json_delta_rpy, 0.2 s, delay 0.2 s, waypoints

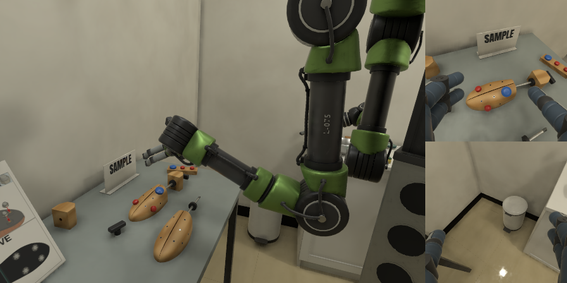R 343 -438 227, 75 -34 -57, -42 -91 0, 126, tips 0 -75 146, 12 74 147, -12 74 147. L 500 282 229, 82 0 -57, 0 -100 0, 81, tips 0 50 146, 12 -48 147, -12 -48 147. Base. Camera -162 709 543, 68 -66 -32, -69 -73 5

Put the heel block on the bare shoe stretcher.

{"right": {"position": {"x": -0.1, "y": -0.3, "z": -44.0}, "rotation": {"roll": 0.0, "pitch": -0.1, "yaw": -0.1}, "thumb": {"thumb_x": 0.0, "thumb_y": 0.1, "thumb_z": 0.0}, "index": {"index_x": 0.0, "index_y": -0.1, "index_z": 0.0}, "middle": {"middle_x": 0.0, "middle_y": -0.1, "middle_z": 0.0}}, "left": {"position": {"x": 0.4, "y": -0.3, "z": -44.0}, "rotation": {"roll": 0.1, "pitch": 0.0, "yaw": 0.0}, "thumb": {"thumb_x": 0.0, "thumb_y": 0.1, "thumb_z": 0.0}, "index": {"index_x": 0.0, "index_y": -0.4, "index_z": 0.0}, "middle": {"middle_x": 0.0, "middle_y": -0.4, "middle_z": 0.0}}, "base": {"forward": 0.2, "left": -0.1, "turn_left": 0.0}}
